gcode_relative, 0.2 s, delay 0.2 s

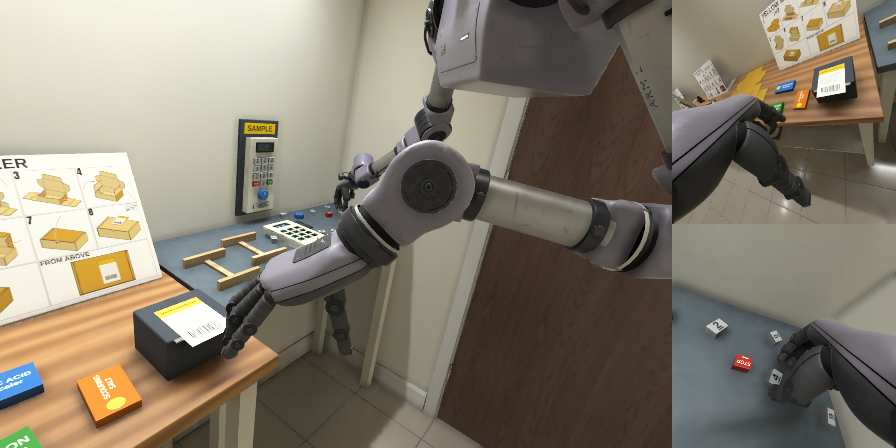R 211 -762 39, -1 0 -100, 43 -90 0, 35, tips 15 22 125, 23 72 126, 5 72 125, -11 40 66, -27 38 60. L 260 300 188, 0 0 -100, -100 0 0, 96, tips 15 12 123, 26 -105 124, 5 -106 125, -16 -106 122, -40 -102 103. Base. Camera 233 633 443, -1 -95 -32, -99 -4 13

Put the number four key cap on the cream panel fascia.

T1 G91 G1 X-0.3 Y0.2 Z-1.5 A0.0 B0.0 C0.3 S35.1
